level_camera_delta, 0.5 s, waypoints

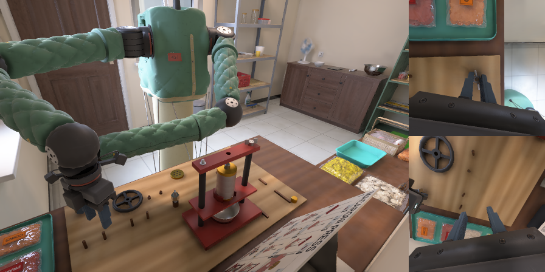R -245 424 339, 1 100 0, 90 -1 -43, 43. L -387 540 473, -29 95 -11, -34 0 94, 15. Base. Camera 571, 1 49 87, 100 -3 0

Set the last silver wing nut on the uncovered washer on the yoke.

R500500500 L647373480499490500485 B500500500
